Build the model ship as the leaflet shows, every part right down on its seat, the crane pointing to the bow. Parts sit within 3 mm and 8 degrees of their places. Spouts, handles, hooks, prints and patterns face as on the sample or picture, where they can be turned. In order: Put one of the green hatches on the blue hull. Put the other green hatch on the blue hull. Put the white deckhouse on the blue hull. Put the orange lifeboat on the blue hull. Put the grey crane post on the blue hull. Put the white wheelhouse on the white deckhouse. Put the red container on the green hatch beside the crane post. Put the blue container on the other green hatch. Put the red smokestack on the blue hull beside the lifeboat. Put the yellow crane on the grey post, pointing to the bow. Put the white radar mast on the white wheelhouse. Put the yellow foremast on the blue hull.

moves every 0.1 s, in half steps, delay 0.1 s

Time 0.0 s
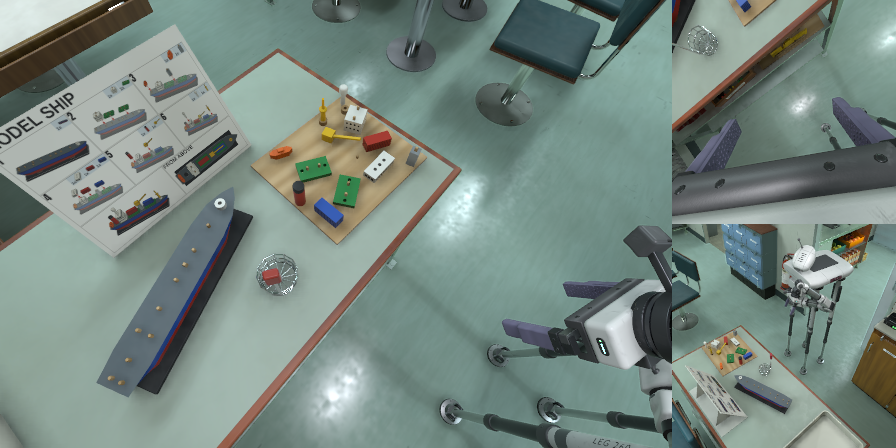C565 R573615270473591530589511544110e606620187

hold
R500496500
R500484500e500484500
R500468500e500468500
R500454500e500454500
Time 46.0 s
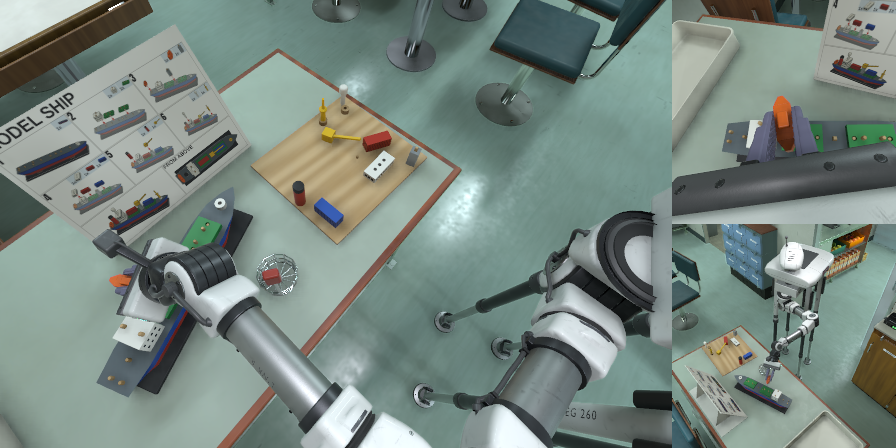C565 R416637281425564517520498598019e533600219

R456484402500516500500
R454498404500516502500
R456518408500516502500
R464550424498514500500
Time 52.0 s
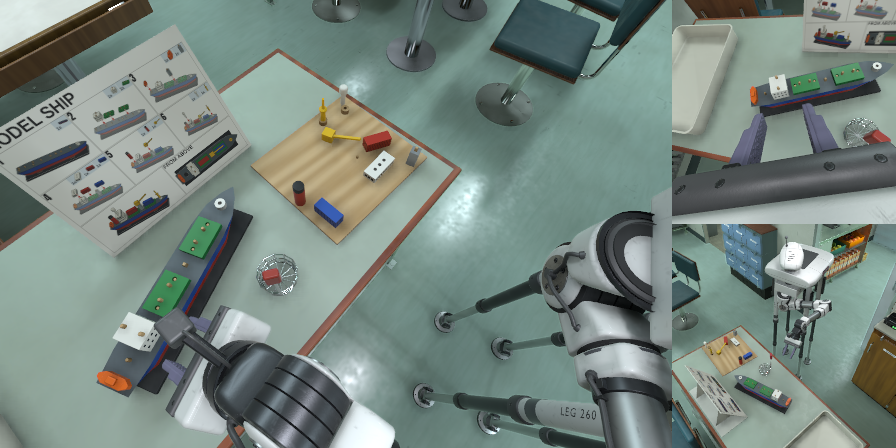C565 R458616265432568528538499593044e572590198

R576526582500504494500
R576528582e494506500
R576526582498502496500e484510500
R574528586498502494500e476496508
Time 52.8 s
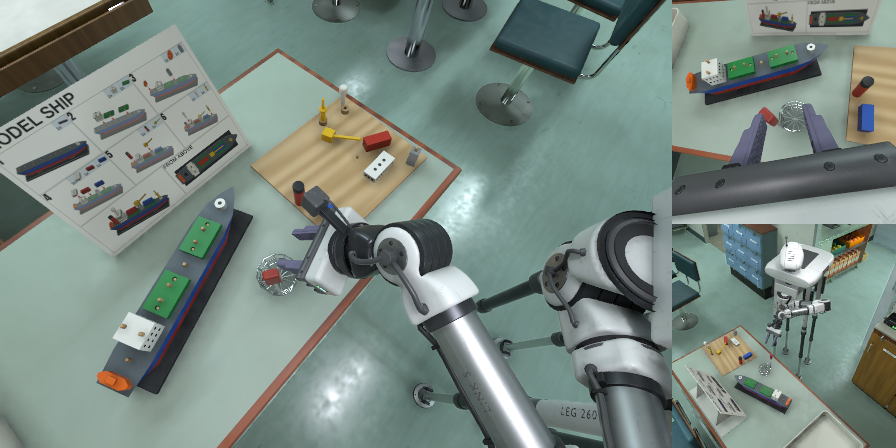C565 R487628301438573528540499591044e558588204

R529528610498502496500e394500569
R537524608498502496500e396508576
R544522604e404504584
R554522600500502496500e412510590
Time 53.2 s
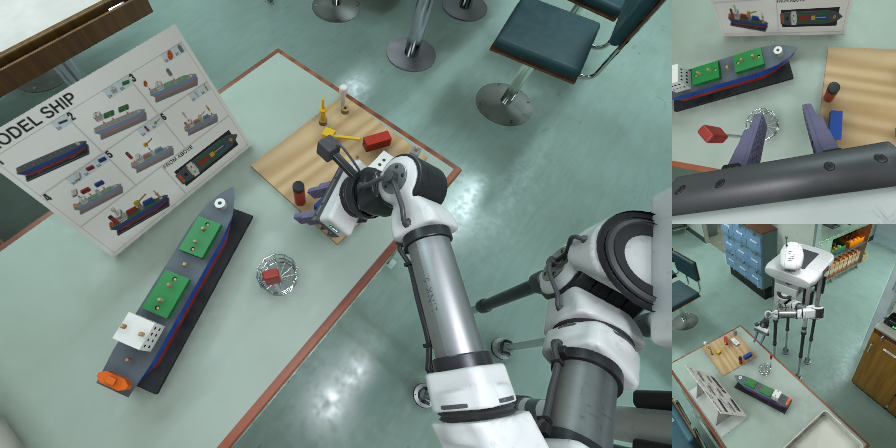C565 R493634324441575528542499591044e536589220

R562520596498502496500e416512596
R570522590
R574520586500502498500
R580520582500502496500e445510614
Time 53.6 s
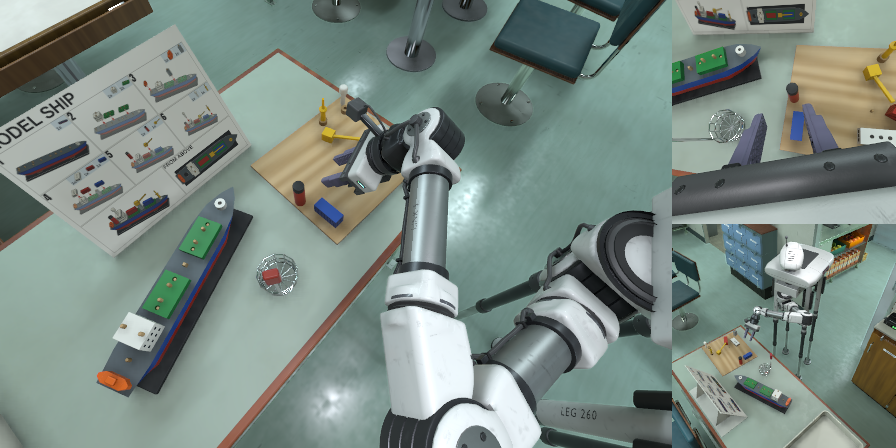C565 R507639343443577528543499590044e521588242

R582520580498502496500e447520622
R586522576
R590520570498502498500
R596522562498502496500
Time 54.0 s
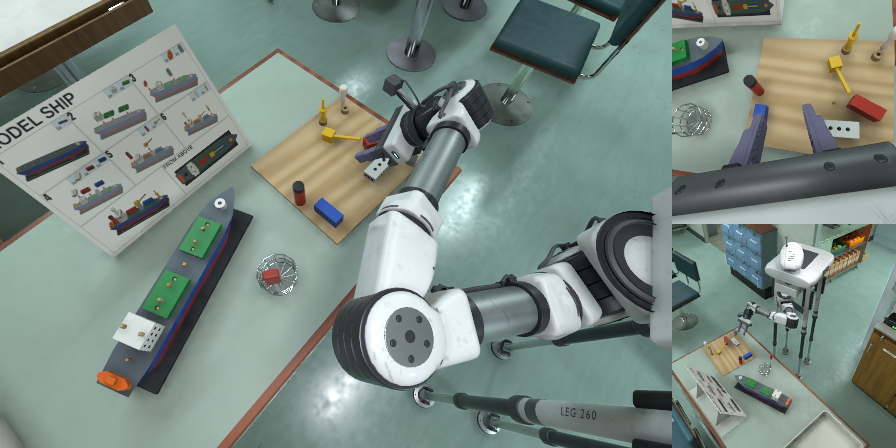C565 R524643360445579528544499590044e513589268

R598524556
R598528552500502496500
R598532548498502496500
R598544538498502494500
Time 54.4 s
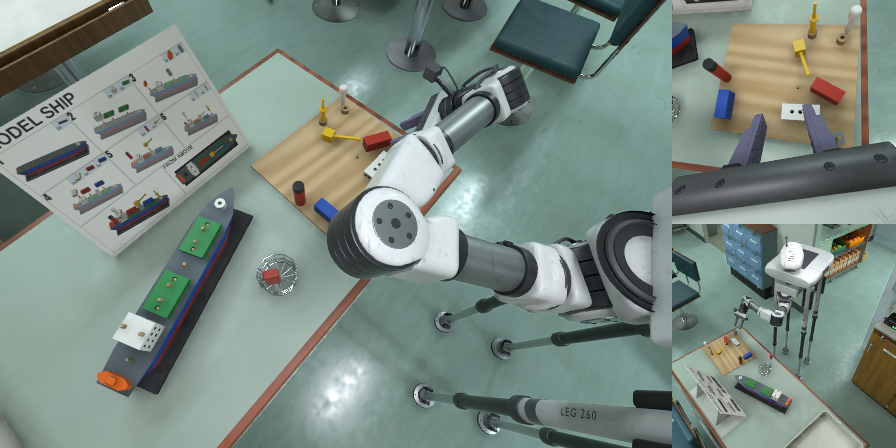C565 R542648370447580527544499590044e513588288

R592558528498502496500
R566572530498502496500
R536578536
R510566528500502498500
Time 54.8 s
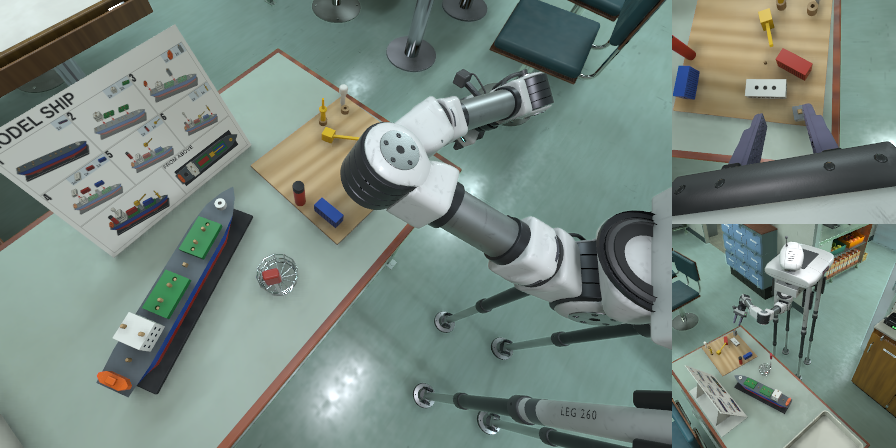C565 R560659377449582527545499589044e517592312

R498546516
R496522506
hold
R500500500
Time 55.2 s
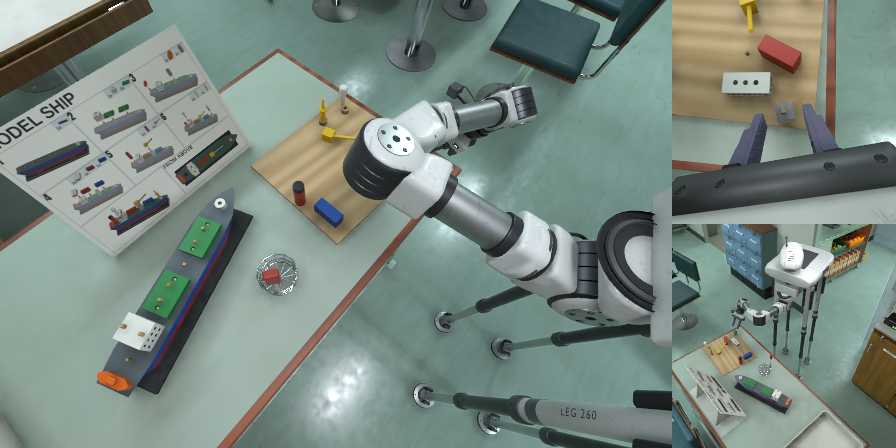C565 R561670381450582527546499589044e518598318

hold
R498504500
R492520502
R486538504498500500500
R484548504
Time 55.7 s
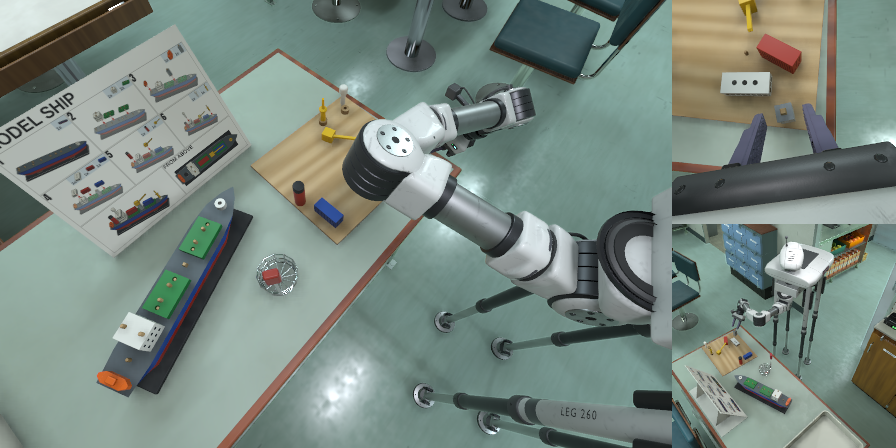C565 R560673382450582527546499589044e518600318

R484546506
R488532506
R494516502500500500468
R498506500
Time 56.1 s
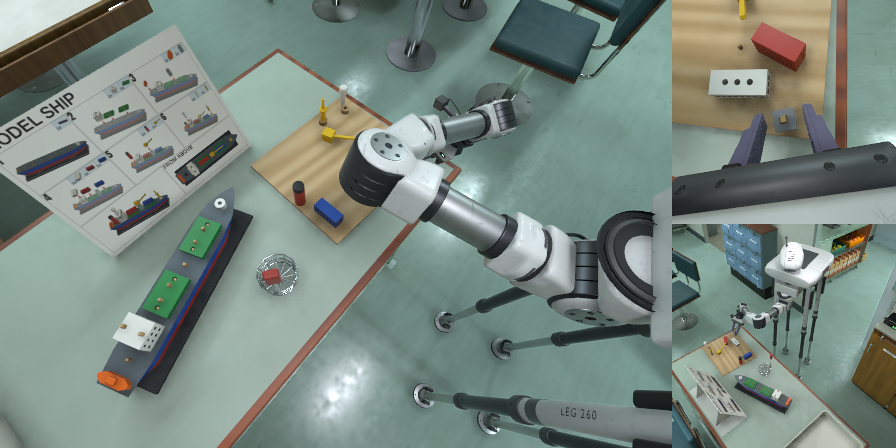C565 R557681383450583526546500589044e517604318

R500504500
hold
hold
hold
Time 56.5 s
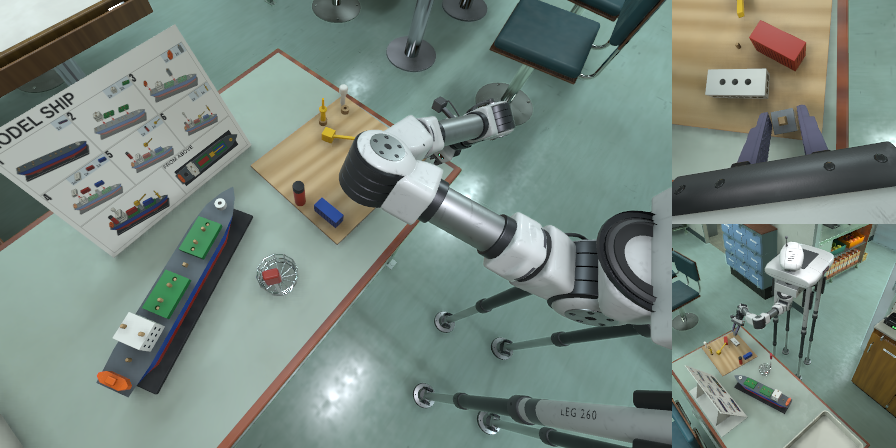C565 R557681383450583526546500589023e517604318

hold
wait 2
R498484500
R492466496
R470448482
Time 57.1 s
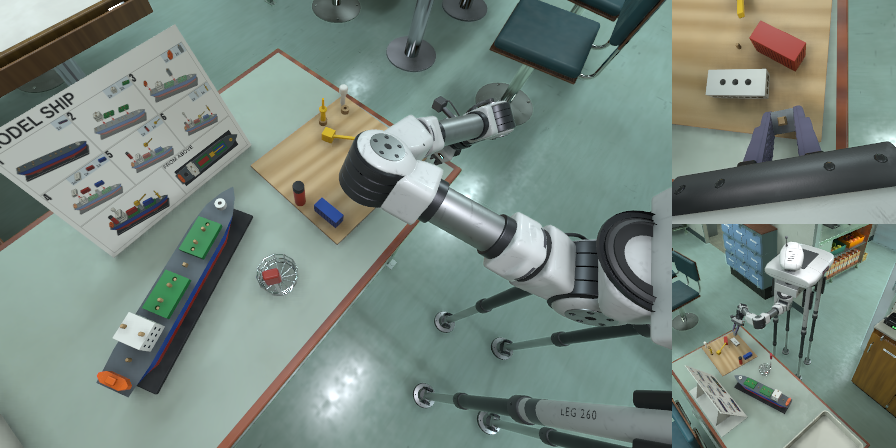C565 R557679383450583526546500589023e517602317

R446440468500498500500
R424446456
R412460448500498500500
R404470444500498500500
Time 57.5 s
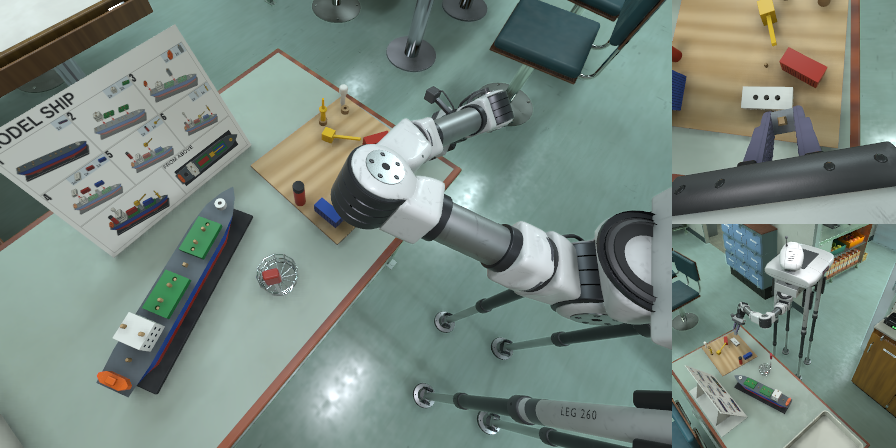C565 R545668376450583526545499589023e512594296

R402476444500498500500
R400482444500498500500
R402484442500496500500e509486384
R402486442
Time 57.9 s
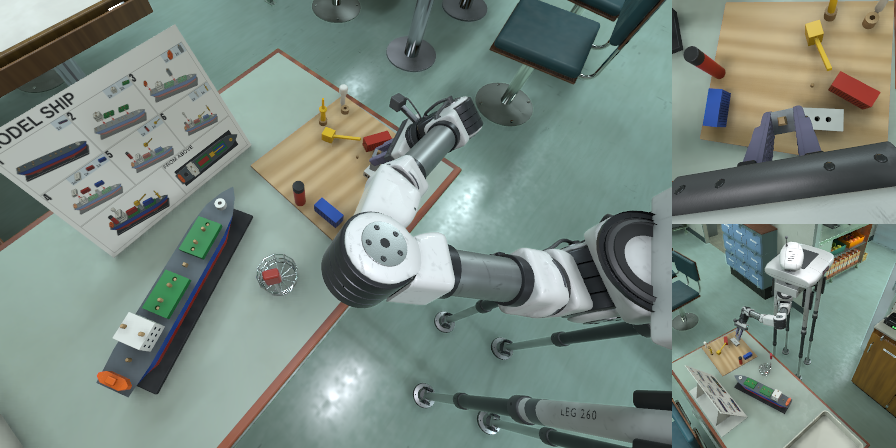C565 R527664365450583526544499590023e511592276

R400484442
R400484442500498500500
R402484442
R402486442500496502500
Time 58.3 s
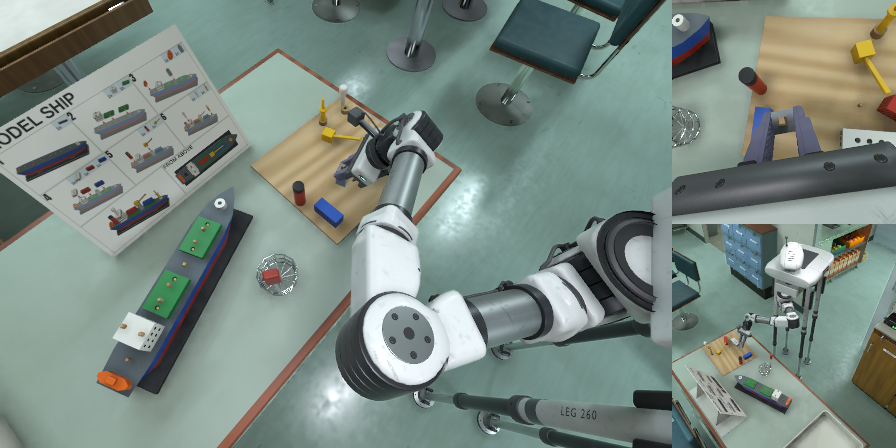C565 R503660352450583525542499591023e517591249

R402486442
R402484442500498500500
R402484442500498500500
R402484442
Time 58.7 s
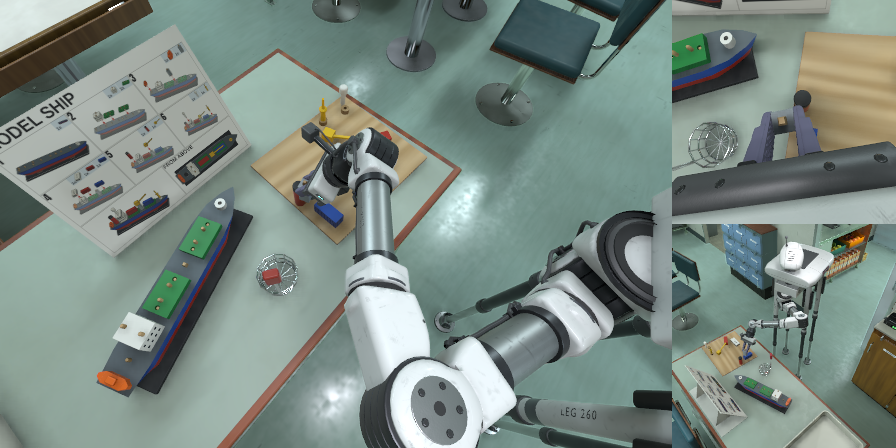C565 R482657340449582524541499591023e523593236

R402486442500498500500
R402484442500496500500
R402484444e510504482
R402484444
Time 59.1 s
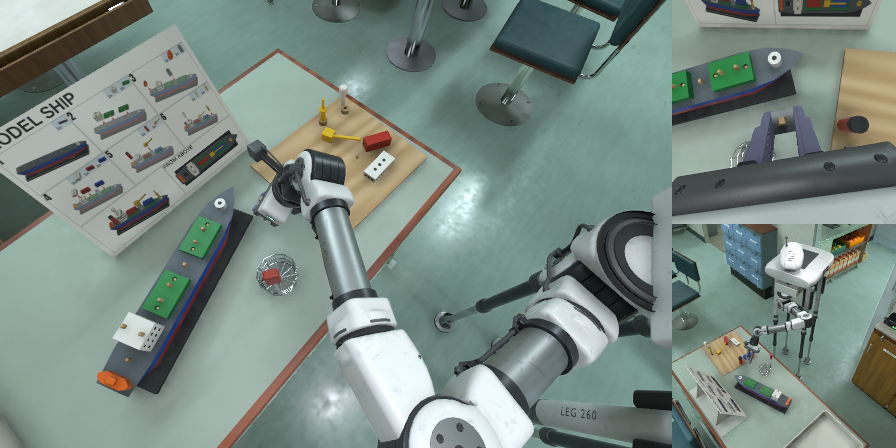C565 R462653328448582523539498592023e525595231

R402486442500498502500
R402488442
R402490442500496500500
R404498442
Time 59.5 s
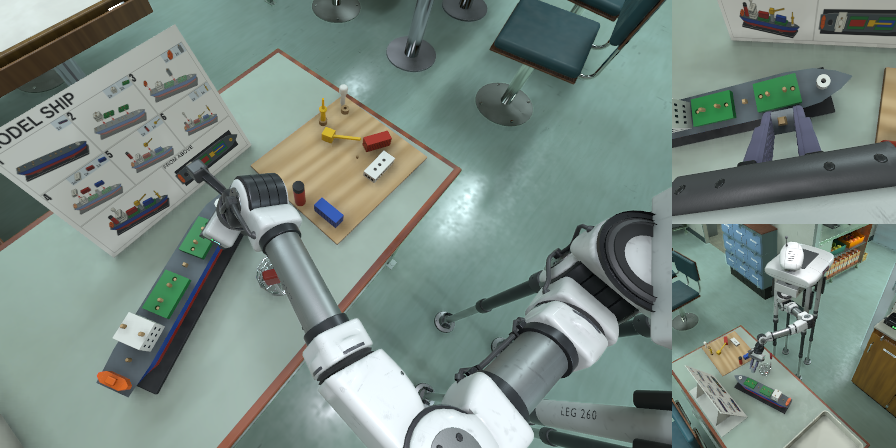C565 R441650316448582523538498592023e525598230

R408508446
R434532462500498502500
R466552480
R490548494
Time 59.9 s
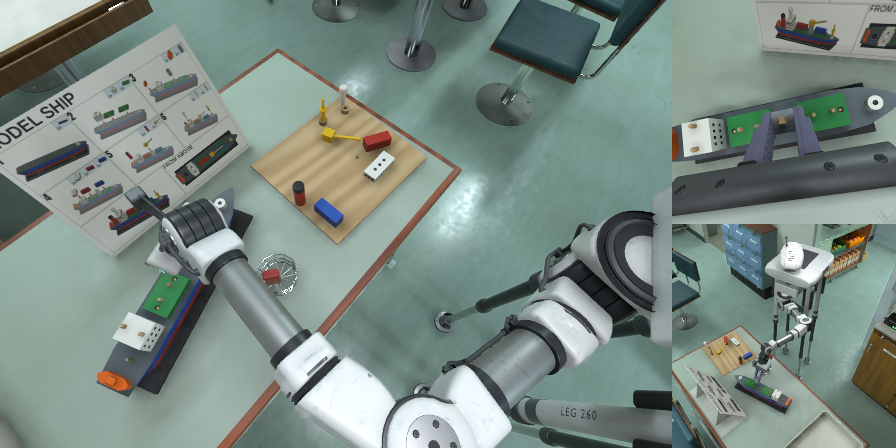C565 R424655306447582522536498593023e522604232

R498532498
hold
hold
R500500502
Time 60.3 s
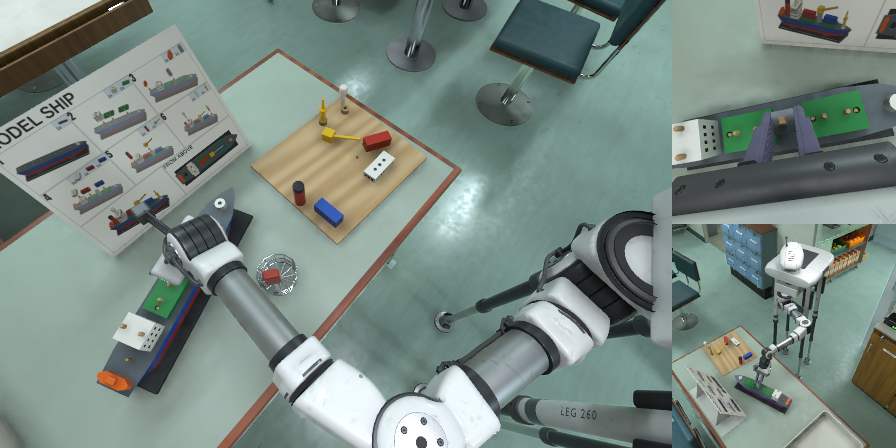C565 R423660305447582522536498593023e521606232

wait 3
R500502500
R500506500
R500510500
R500512500
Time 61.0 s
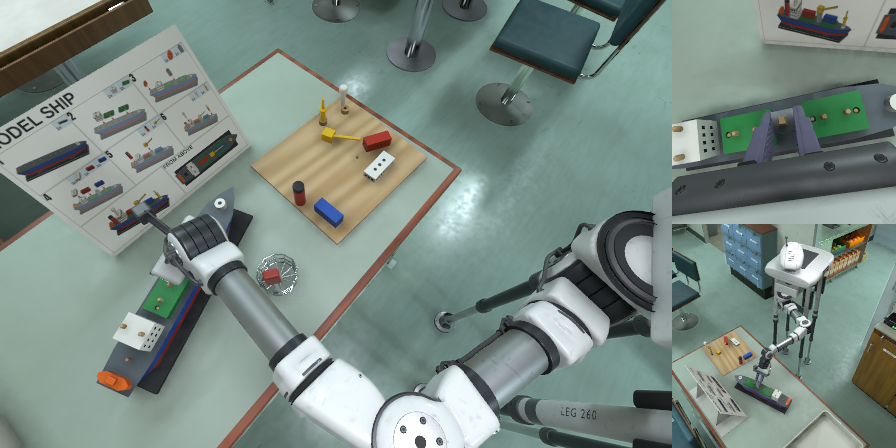C565 R423661306447582522536498593023e521607232

R500512500
R500512500
R500512500
R500512500
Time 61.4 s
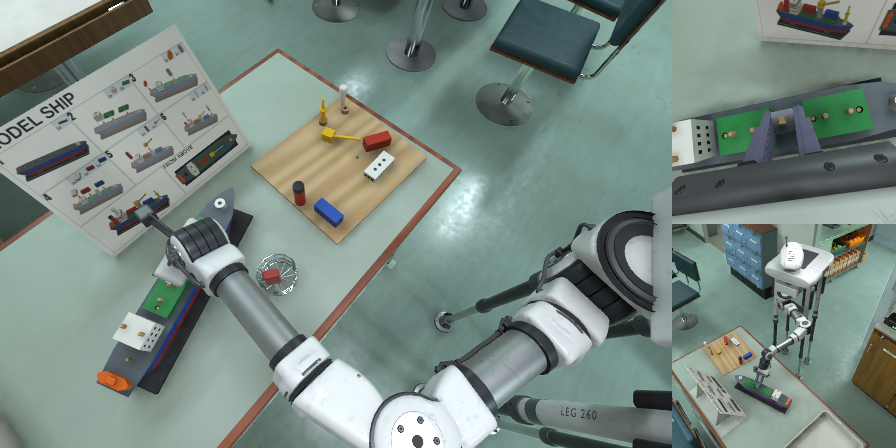C565 R423664306447582522536498593023e521608232

R500514500
R500518500
R500522500
R498524500
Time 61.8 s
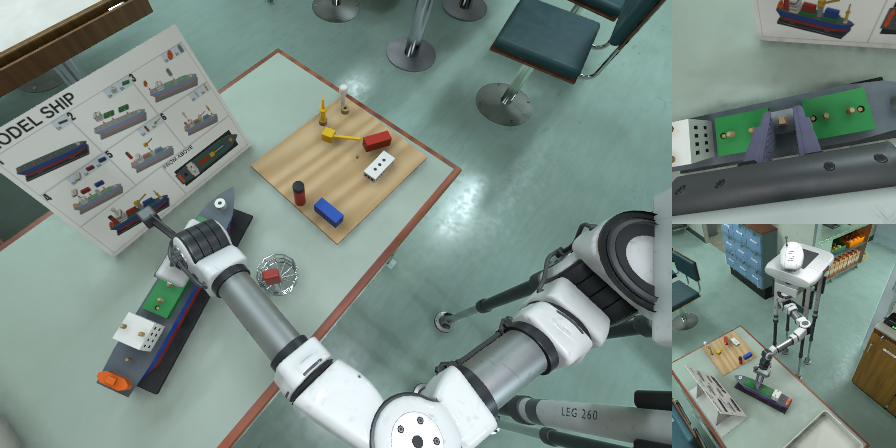C565 R423664306446581522536498593023e521609232

R498528500
R498532502
R496532502
hold
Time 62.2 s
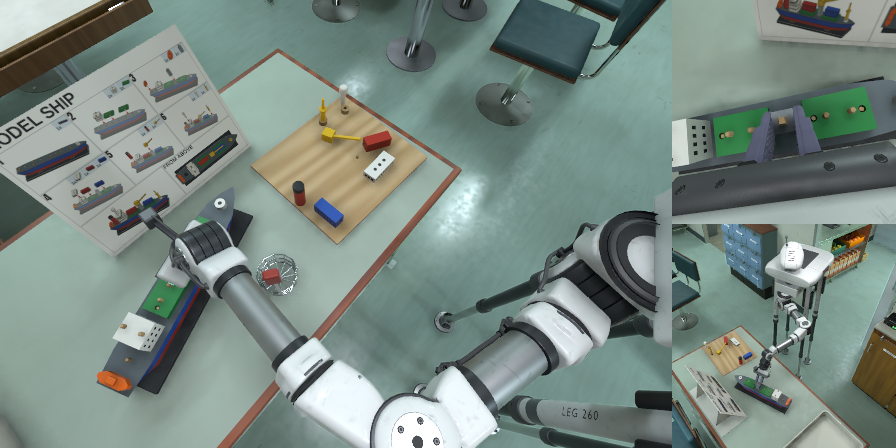C565 R423665306446581522536499593023e521609232

hold
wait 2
R496530502
R496534502
R496536502
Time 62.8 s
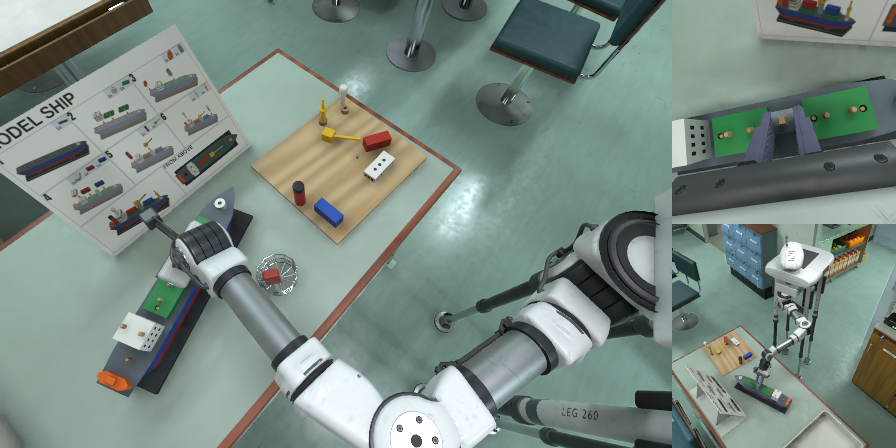C565 R423666306446581522536499593023e521610232

R496538502
R494540502
R494542502
hold
hold
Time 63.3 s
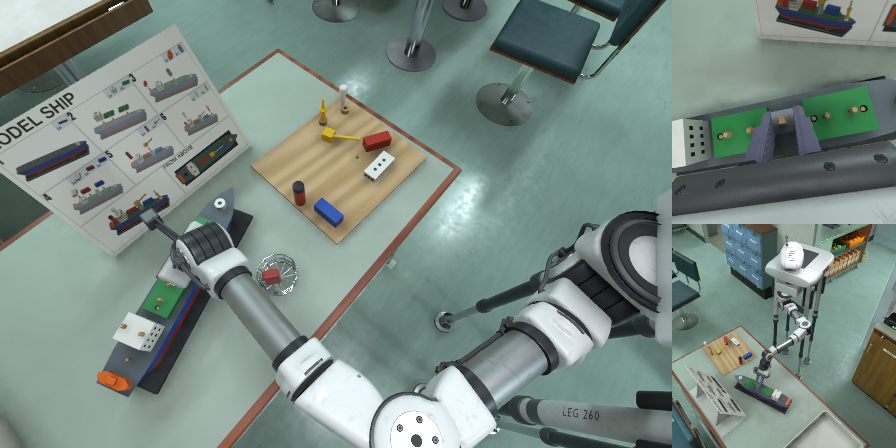C565 R423666306446581523536498593023e521610232

R498522500498500496515
R500506500
R502502500
R500494500
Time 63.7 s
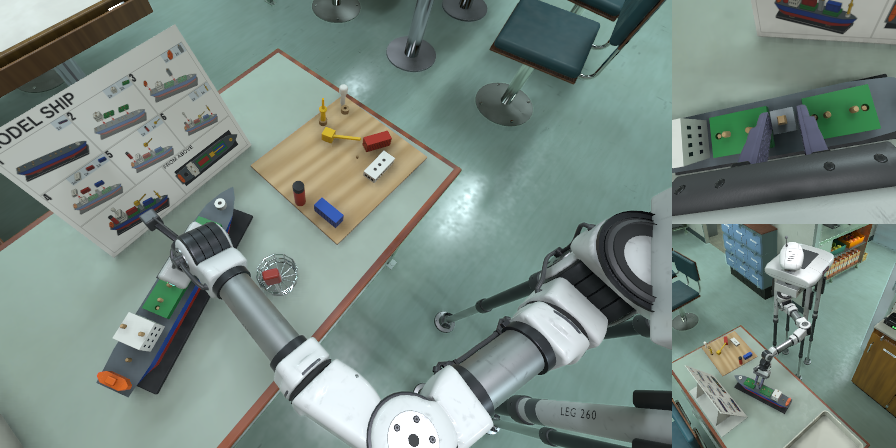C565 R423667306447582522536498593037e521610232

hold
hold
hold
hold
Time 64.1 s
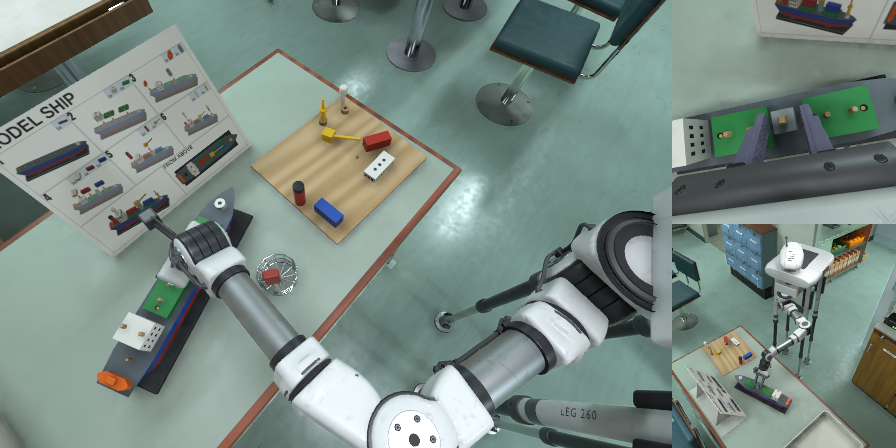C565 R423666306447582522536498593038e521609232

hold
R504486498
R512466498500502500520
R526440498500504500500
R542422502500510500500
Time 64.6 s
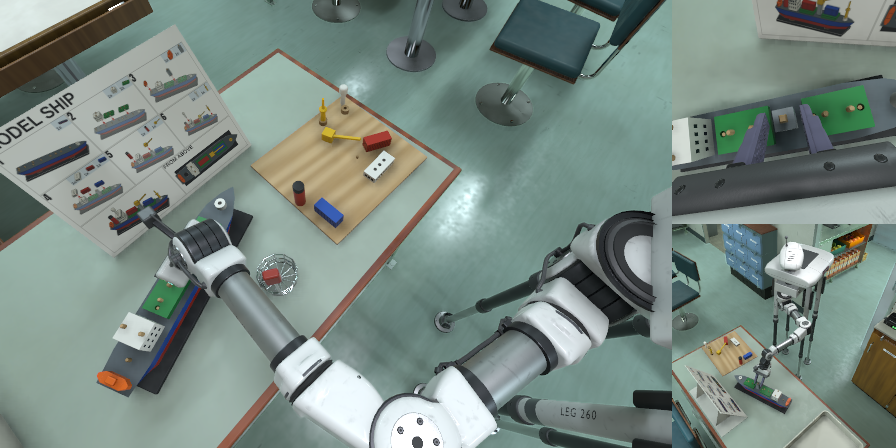C565 R425661305447582522537499593040e523606230

R560418514502520502500
R574428526502528504500
R578450536504534504500
R576470544504538504500
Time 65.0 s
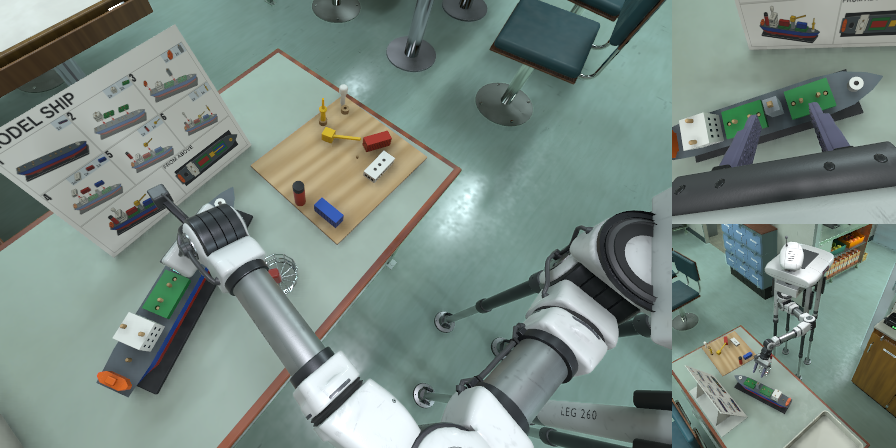C565 R436647308449581529548499587058e528600225

R574488548504540502500
R572498550504540502500
R568506548504540502500
R568512550504540504500
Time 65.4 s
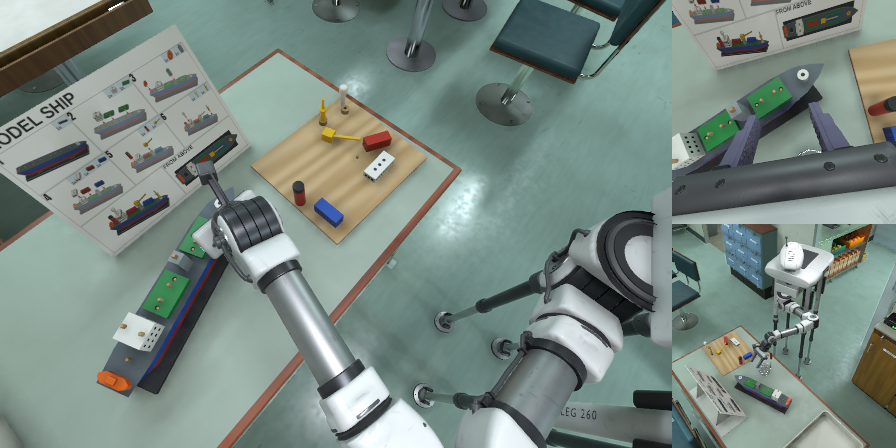C565 R454643319458578547573499568058e532603219

R566514550504538502500
R566516550506538502500
R566516550506540502500
R568516548506540502500
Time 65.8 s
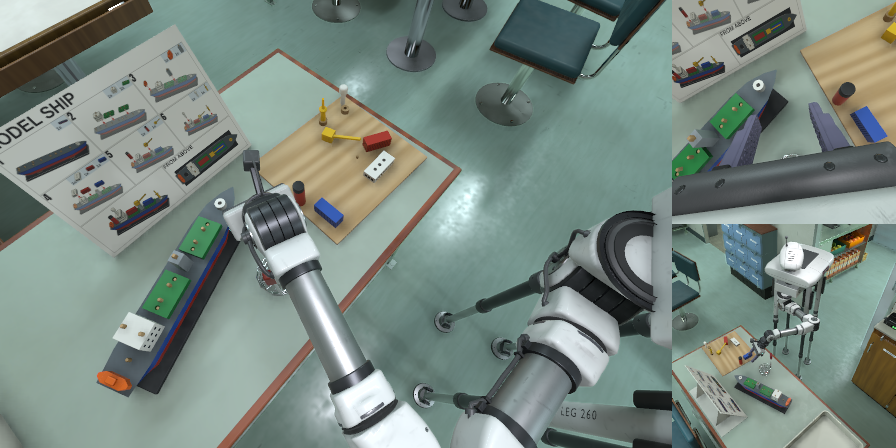C565 R468645329471575559589499545058e532611218

R568516548506540500500
R568516548506538500500
R568514548506538500500
R568514546504540500500
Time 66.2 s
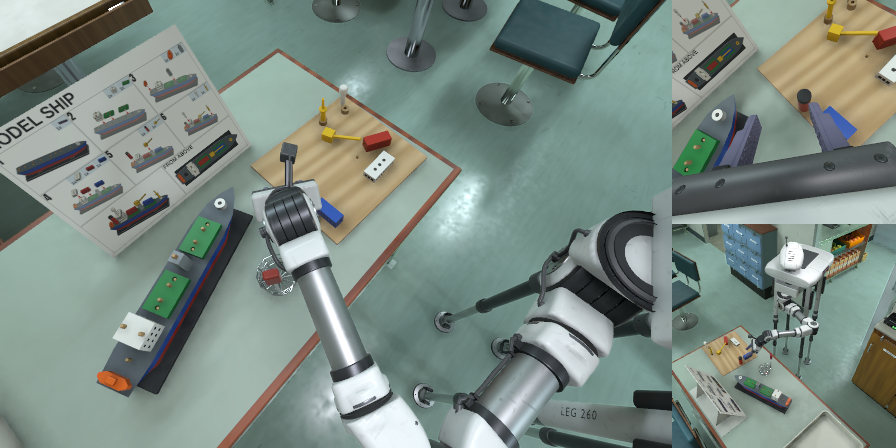C565 R482648339488572568598499518058e529619220

R568516546504540500500
R568516546506540500500
R570518546506538498500
R570518546506538498500
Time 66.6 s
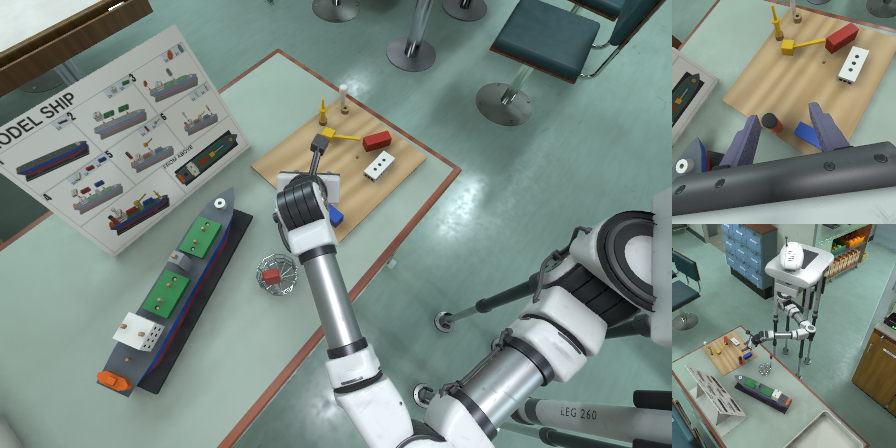C565 R497651349508569571599500489058e525627226

R572520546506540498500
R572524546506540498500
R574534550504538498500
R576542552504538498500
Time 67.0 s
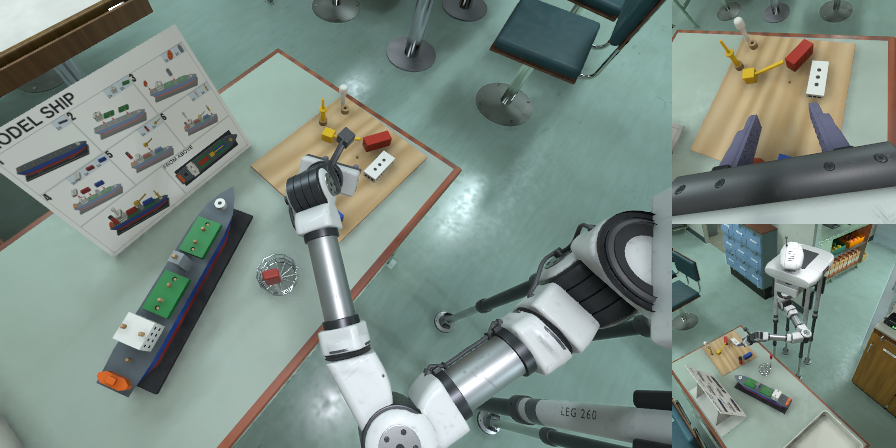C565 R510655357527567570593500464058e521633232

R576552554504536498500
R574564554504532498500
R566572550504524498500
R552572542502516498500
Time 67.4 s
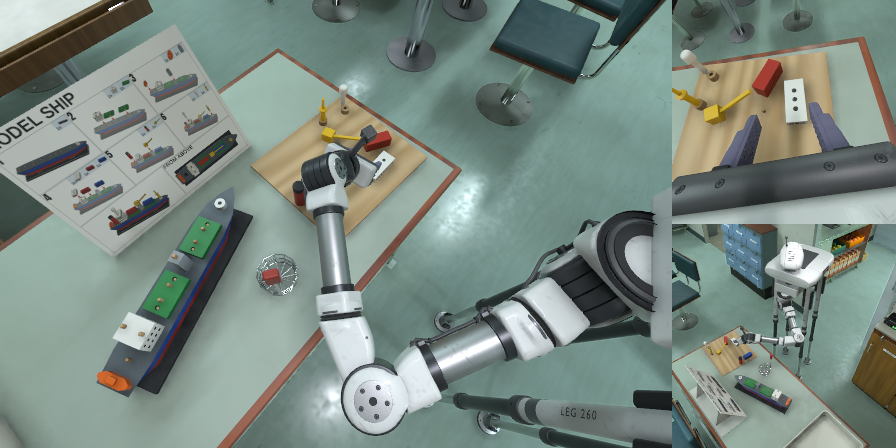C565 R528668370546564561580500440058e516644247

R534560530500510500500
R520542518500504500500
R508522508
R502506502
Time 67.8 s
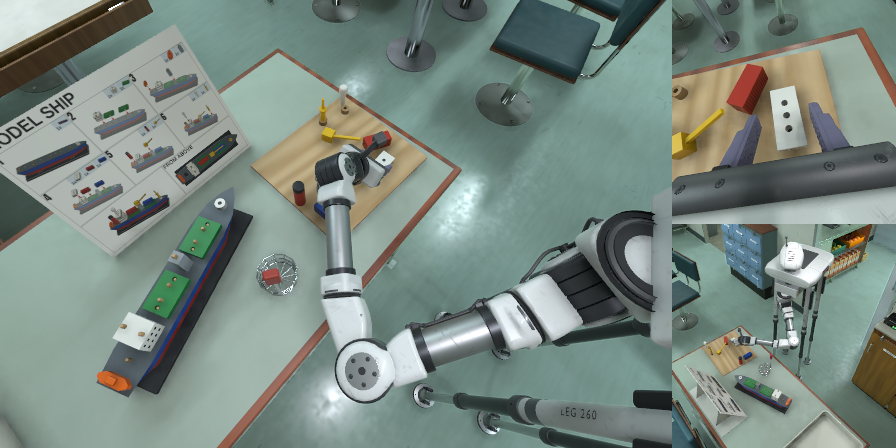C565 R534679376551563559576500435058e516649252

hold
hold
R504512506
R510524510
R512532512
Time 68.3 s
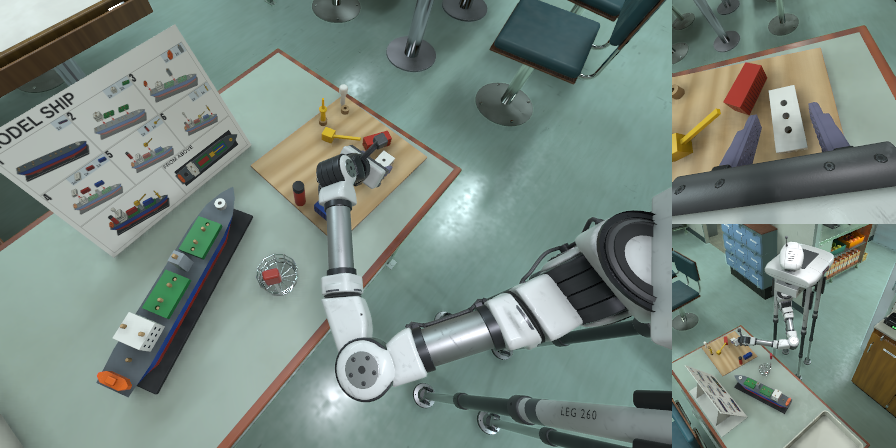C565 R534680376550563559576500435058e516649253

R510530512
R508520508
R504512506500500502468
R502506502
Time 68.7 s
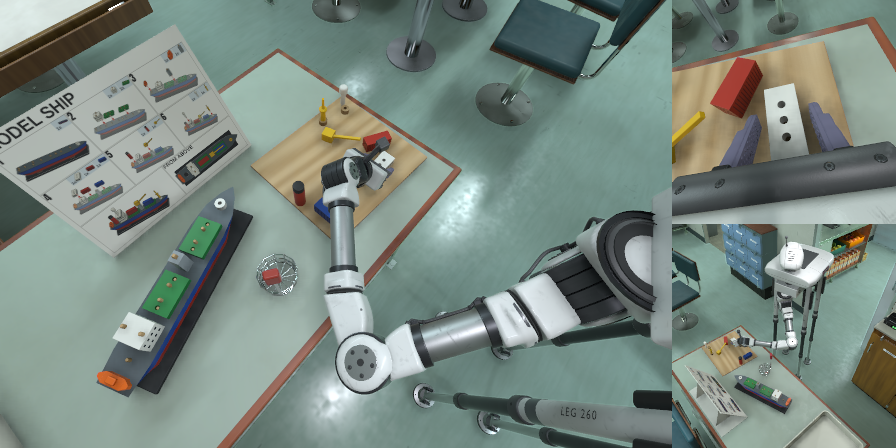C565 R537686379550563559576500435058e517652255

hold
R500500500
hold
hold
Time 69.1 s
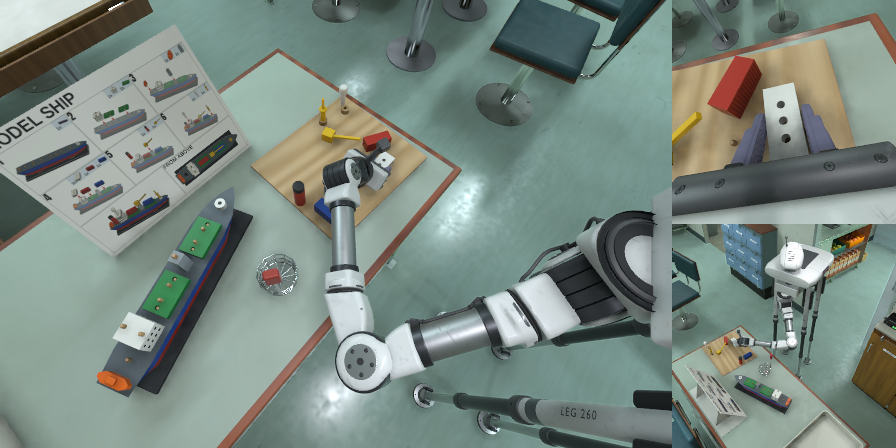C565 R537687379550563559576500435038e517652255

hold
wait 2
R500484500
R498464500
R498436500
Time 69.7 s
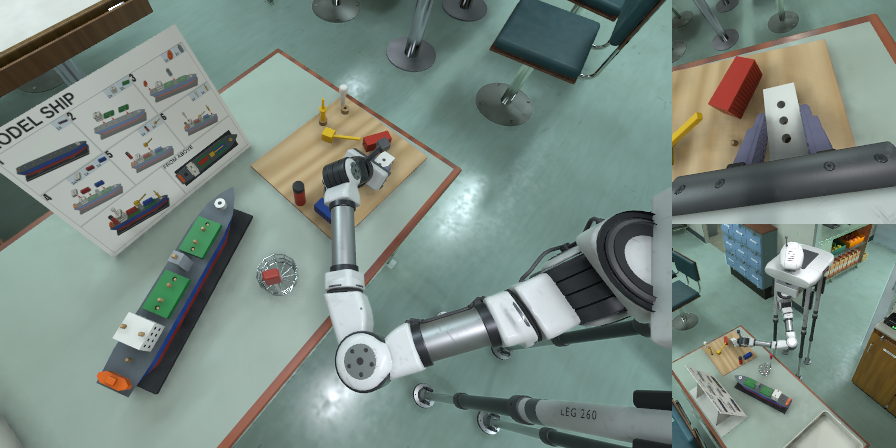C565 R537684379550563559576500435037e516650255

R496414498500498500500
R490398494500496500500
R486392490500494500500
R478392484502490498500
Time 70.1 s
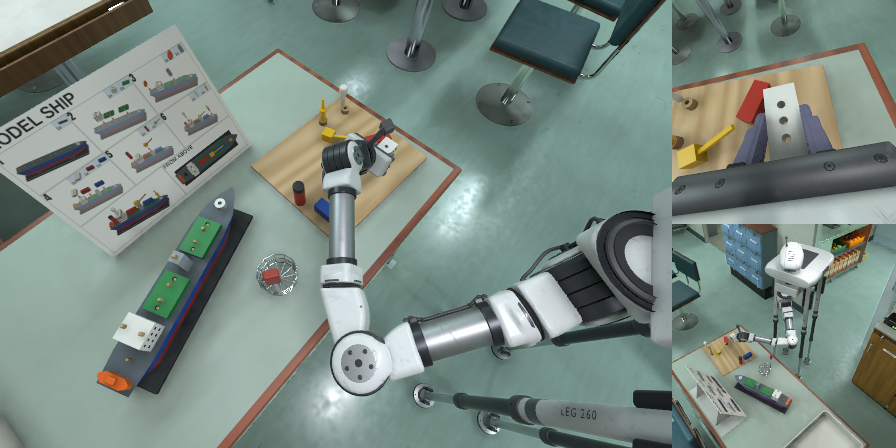C565 R535666378548564560577501437037e513639254

R470396478502488498500
R458404468500482498500
R446412460500478500500
R434430450500472500500
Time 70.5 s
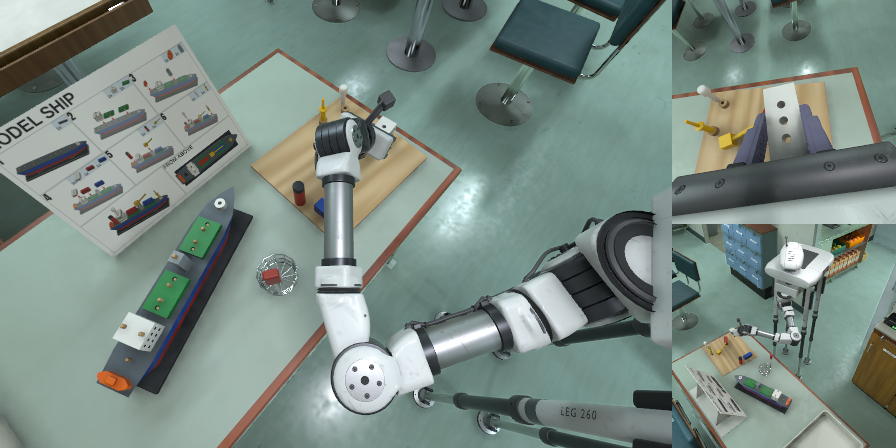C565 R530647373544564564583500444037e513631249

R424448442500468500500
R416468434500464498500
R412482430500462500500
R410494428500462500500
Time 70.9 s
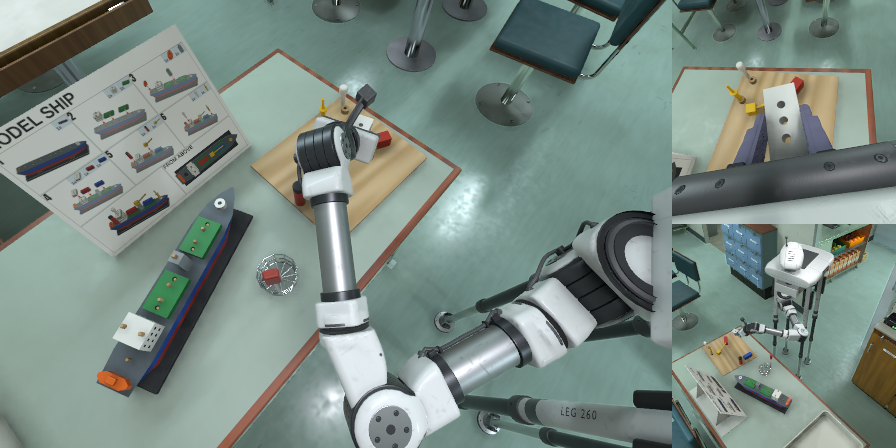C565 R512635359526563573594499467037e521625232

R410498428500462500500
R410500428500462500500
R410500426500462500500
R410500426500462500500
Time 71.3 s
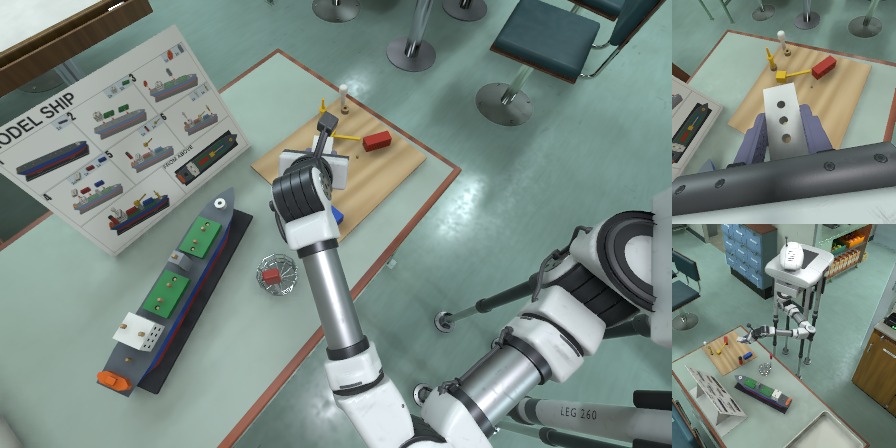C565 R493635344505563577600499494037e529624221

R408500426500462500500
R410498426498462500500
R410500424498462500500
R410500424500462500500
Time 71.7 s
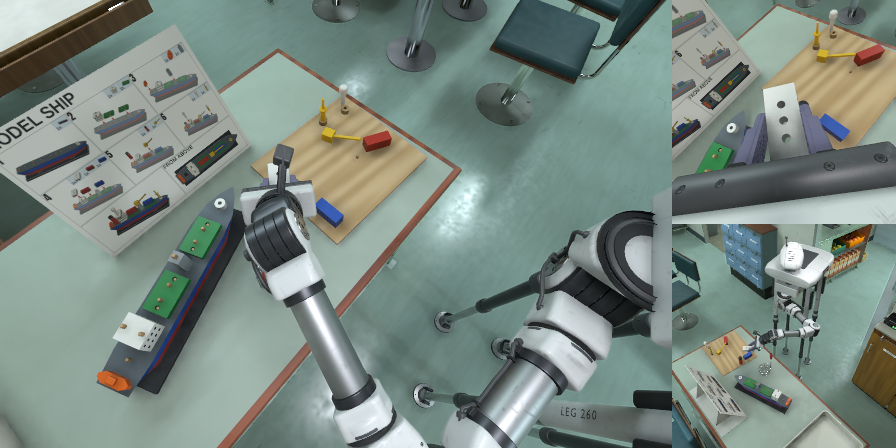C565 R474634329484564575598499522037e535621214

R410498424500460502500
R410496422500460502500
R412496422500462500500
R412498422500462500500
